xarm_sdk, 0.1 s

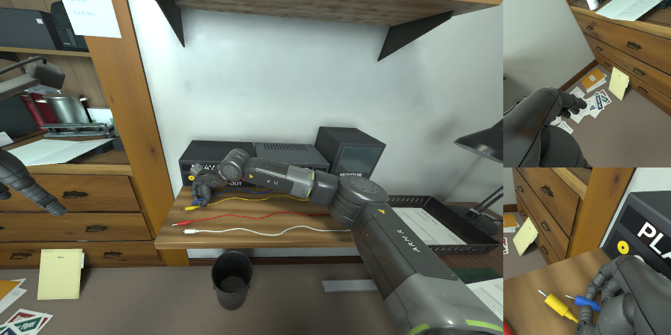R 624 -23 -5, -12 32 -94, 94 35 0, 0, tips 18 36 105, 19 57 107, 6 43 65, -9 40 58, -21 40 53. L 468 226 204, 15 -9 -98, -50 -86 0, 96, tips 15 12 123, 21 -106 124, 4 -106 125, -13 -107 122, -28 -104 102. Base. Head -20 22. Camera 167 -31 406, 80 -31 -51, -33 -94 6
right.set_servo_cartesian([623.9, -23.4, -4.7, 179.9, -20.1, 110.6])
right.set_gripper_position(0)
right.move_thumb(17.6, 36.0, 105.4)
right.move_index(19.1, 56.8, 107.2)
right.move_middle(6.3, 43.5, 64.7)
right.move_ring(-9.4, 40.4, 57.6)
right.move_little(-21.2, 40.0, 52.6)
left.set_servo_cartesian([467.9, 226.3, 204.0, 179.8, -10.1, -30.1])
left.set_gripper_position(850)
left.move_thumb(15.1, 12.0, 123.1)
left.move_index(21.1, -105.7, 124.2)
left.move_middle(4.0, -106.2, 125.3)
left.move_ring(-12.5, -106.9, 121.6)
left.move_little(-28.1, -104.4, 102.2)
base.move(0.0, 0.0, 0.0)
head.move(-19.8, 21.9)

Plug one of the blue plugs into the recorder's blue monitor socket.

right.set_servo_cartesian([623.8, -23.6, 7.0, 180.4, -20.4, 108.9])
right.move_thumb(19.6, 50.0, 97.4)
right.move_index(21.1, 43.7, 99.2)
right.move_middle(6.3, 44.5, 62.7)
right.move_ring(-10.4, 41.4, 56.6)
right.move_little(-20.9, 40.1, 52.4)
left.set_servo_cartesian([468.3, 226.3, 203.9, 179.9, -10.1, -30.1])
base.move(0.1, 0.0, 0.0)
